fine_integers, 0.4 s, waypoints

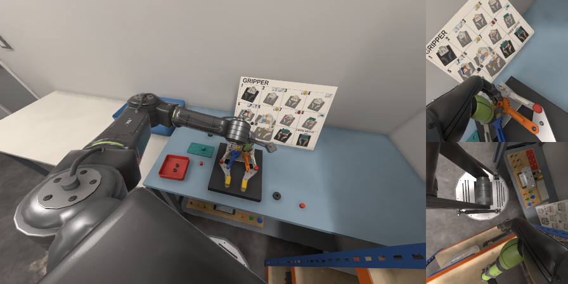R 1 -251 756, -43 -49 -76, 48 59 -65, 96, tips 15 -12 123, 21 106 124, 4 106 125, -13 107 122, -28 104 102. L 476 129 934, 1 -1 -100, -100 -2 -1, 7, tips 15 -33 124, 24 -56 125, 7 -55 125, -10 -43 56, -22 -42 51. Base. Head 33 49. Camera 85 43 1424, 55 36 -76, 55 -84 0
108,-25150,75555,-9229,-25674,9420,9600,1496,-1204,12306,2111,10565,12424,396,10633,12532,-1254,10669,12163,-2815,10436,10223,47638,12918,93444,22437,-21988,120,721,1530,-3331,12399,2377,-5582,12520,662,-5522,12463,-1049,-4300,5559,-2221,-4235,5072,0,0,0,5781,8567

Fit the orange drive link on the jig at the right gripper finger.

105,-25141,75559,-9227,-25676,9414,9600,1492,-1200,12307,2112,10562,12425,393,10631,12533,-1256,10666,12164,-2816,10434,10224,47625,12906,92833,22253,-22134,174,0,1647,-4267,12203,2217,-4898,12258,648,-5286,12355,-1072,-4331,5549,-2179,-4233,5061,1,18,7,5770,8565
